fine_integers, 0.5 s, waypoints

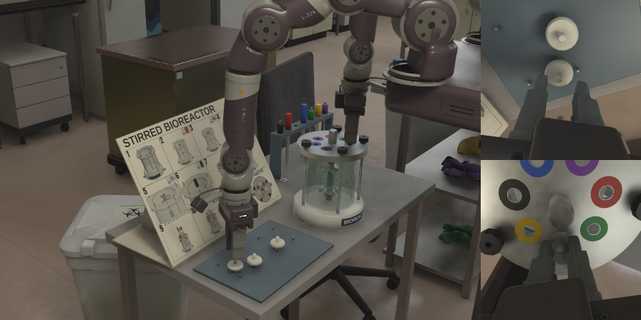R 301 3 225, 1 0 -100, 57 -82 0, 17. L 332 411 70, 1 1 -100, -86 51 0, 29. Base. Camera -426 1274 782, 60 -69 -40, -76 -65 0
30080,329,22462,29966,9432,159,1691,33165,41083,7046,-15553,27185,7,2900,0,0,0

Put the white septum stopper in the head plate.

29779,148,20520,29960,9435,12,5,33227,41102,7122,-15563,27195,20,2900,6,-2,-1
